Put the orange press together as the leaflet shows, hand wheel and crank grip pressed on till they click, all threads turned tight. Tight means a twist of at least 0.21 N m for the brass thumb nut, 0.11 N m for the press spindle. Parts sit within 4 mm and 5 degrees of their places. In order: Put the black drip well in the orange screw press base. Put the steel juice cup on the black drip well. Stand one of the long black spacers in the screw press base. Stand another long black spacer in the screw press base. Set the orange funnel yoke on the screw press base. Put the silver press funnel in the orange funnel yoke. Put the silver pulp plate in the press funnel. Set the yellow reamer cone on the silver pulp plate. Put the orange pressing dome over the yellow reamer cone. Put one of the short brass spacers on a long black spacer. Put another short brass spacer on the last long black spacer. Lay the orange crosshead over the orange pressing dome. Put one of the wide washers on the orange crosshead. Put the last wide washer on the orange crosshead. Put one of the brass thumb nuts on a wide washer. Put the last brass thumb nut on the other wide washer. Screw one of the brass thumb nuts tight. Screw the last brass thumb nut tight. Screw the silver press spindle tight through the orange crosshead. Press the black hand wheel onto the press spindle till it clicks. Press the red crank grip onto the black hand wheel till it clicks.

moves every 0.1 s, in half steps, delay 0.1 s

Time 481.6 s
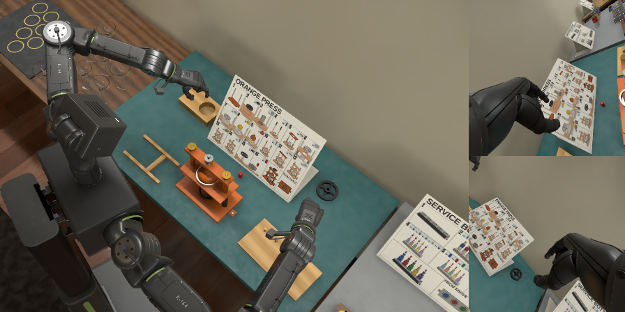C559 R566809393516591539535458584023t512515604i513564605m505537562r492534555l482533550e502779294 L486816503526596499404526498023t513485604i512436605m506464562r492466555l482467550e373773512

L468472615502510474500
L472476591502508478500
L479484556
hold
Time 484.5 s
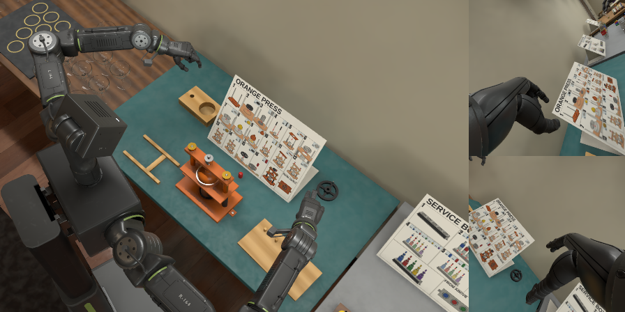C559 R567809396515591539533458585081t512490603i520589604m506589605r492534555l482533550e505779295 L479810527543590499410543502023t513485604i512436605m506464562r492466555l482467550e363780508

B502474546
B503470554
B504466562
R496500496 L497500494 B505462568
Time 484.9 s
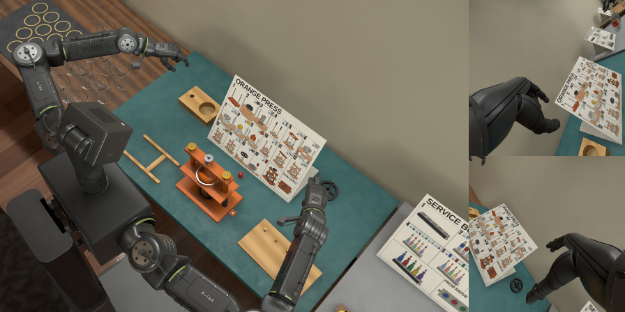C559 R571809408510591541522458588081t512490603i520589604m506589605r492534555l482533550e522779300 L467810527542590504410543491023t513485604i512436605m506464562r492466555l482467550e354780493

B505459574
B505457578
B506455582
B506453584
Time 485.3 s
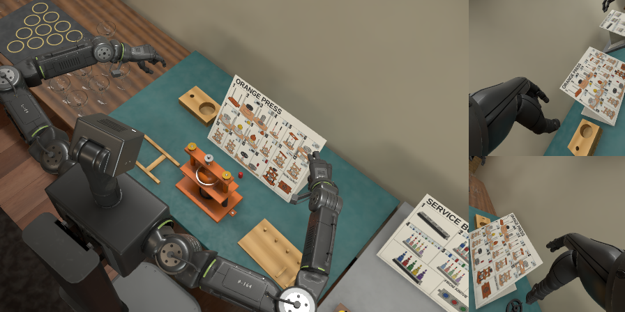C559 R573810429501590543503457590081t512490603i520589604m506589605r492534555l482533550e548779315 L448810523541590513414543472023t513485604i512436605m506464562r492466555l482467550e344780468

L494512521 B506452586
B507453585
L493508513 B507454584
B506455582
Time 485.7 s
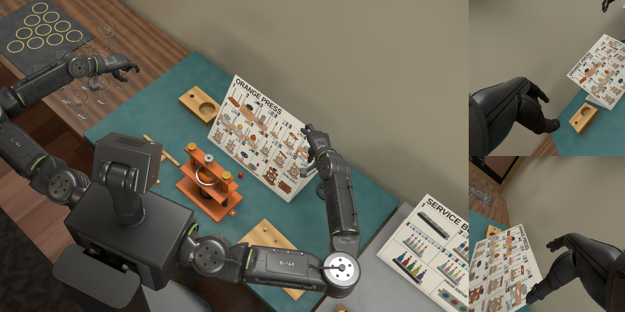C559 R572810454491591541481458589081t512490603i520589604m506589605r492534555l482533550e575777340 L427810515536591522423542452023t513485604i512436605m506464562r492466555l482467550e340780438

R491496489 B505456578
R491498491 L496498494 B504459574
R492500497 B504462568
B504466562
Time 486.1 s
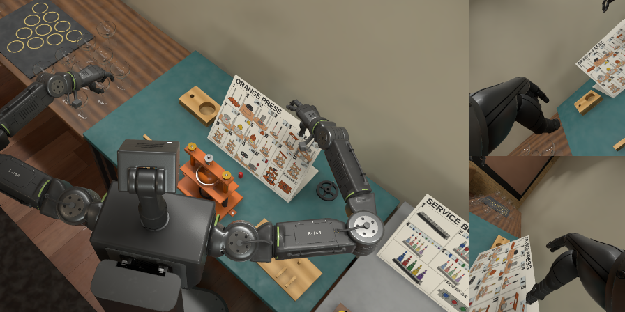C559 R564809476482590539461457582081t512490603i520589604m506589605r492534555l482533550e593777366 L409809502530591530436543436023t513485604i512436605m506464562r492466555l482467550e342780408

B504470554
B503475546
B502479538
R513510511 B501484529
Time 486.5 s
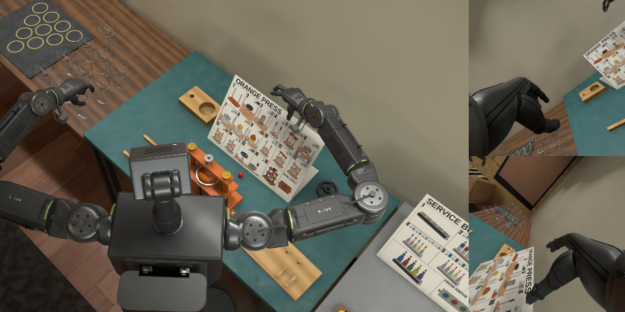C559 R552808489476591535448458574081t512490603i520589604m506589605r492534555l482533550e602777387 L396810490526590535448543427023t513485604i512436605m506464562r492466555l482467550e348779389

R513508511 B501489518
B500494509
hold
R493494493
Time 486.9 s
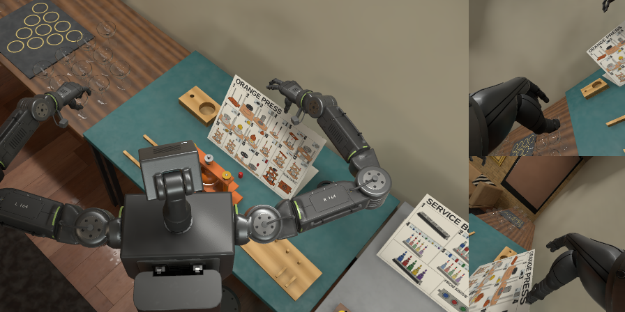C559 R552810496474591533444458572081t512490603i520589604m506589605r492534555l482533550e604777396 L395810488523591535452542423023t513485604i512436605m506464562r492466555l482467550e351778384

hold
hold
hold
hold
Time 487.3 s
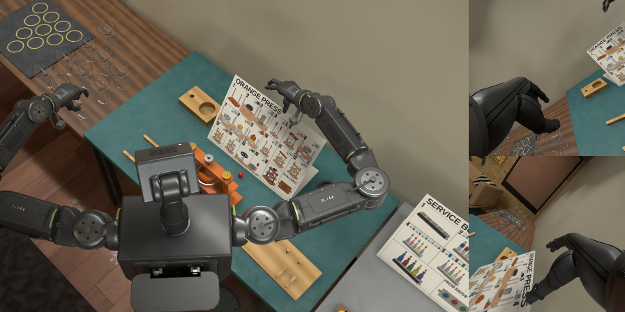C559 R551810495474591533444458571081t512490603i520589604m506589605r492534555l482533550e604777396 L394810487523590536452543423023t513485604i512436605m506464562r492466555l482467550e351778383

hold
hold
hold
hold
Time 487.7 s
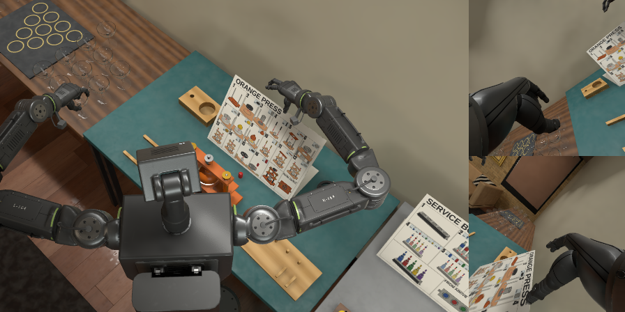C559 R551810495474591533444458571081t512490603i520589604m506589605r492534555l482533550e604777396 L394810487523591536452542423023t513485604i512436605m506464562r492466555l482467550e351778383

hold
R509512483498498498500t500503501i500496501m500496500
R517524464494494495500t500509501i500490501m500490500
R529546437489490489500t500511501i500488501m500489500
